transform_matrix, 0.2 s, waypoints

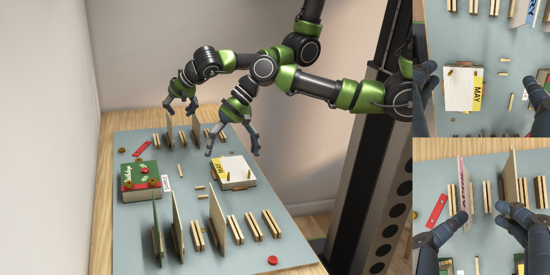R 555 -244 979, 0 -44 -90, -100 0 0, 37, tips 0 -27 145, 12 28 147, -12 27 147. L 457 64 985, 6 14 -99, 100 -2 6, 120, tips 0 69 146, 12 -68 147, -12 -68 147. Base. Camera 726 867 1484, -21 -85 -48, -97 23 1
right matrix: -0.001 -1.000 0.003 0.555 -0.896 -0.001 -0.444 -0.244 0.444 -0.003 -0.896 0.979; gripper: 0.037; thumb: 0.000 -0.027 0.145; index: 0.012 0.028 0.147; middle: -0.012 0.027 0.147
left matrix: 0.012 0.998 0.064 0.457 0.991 -0.020 0.135 0.064 0.136 0.062 -0.989 0.985; gripper: 0.120; thumb: 0.000 0.069 0.146; index: 0.012 -0.068 0.147; middle: -0.012 -0.068 0.147
base: 0.000 0.000 0.000

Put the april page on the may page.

right matrix: 0.000 -1.000 0.002 0.578 -0.850 -0.001 -0.528 -0.292 0.528 -0.002 -0.850 0.979; gripper: 0.031; thumb: 0.000 -0.028 0.145; index: 0.012 0.027 0.147; middle: -0.012 0.028 0.147
left matrix: 0.006 0.990 0.139 0.426 1.000 -0.009 0.024 0.026 0.025 0.139 -0.990 0.973; gripper: 0.121; index: 0.012 -0.068 0.146; middle: -0.012 -0.068 0.146
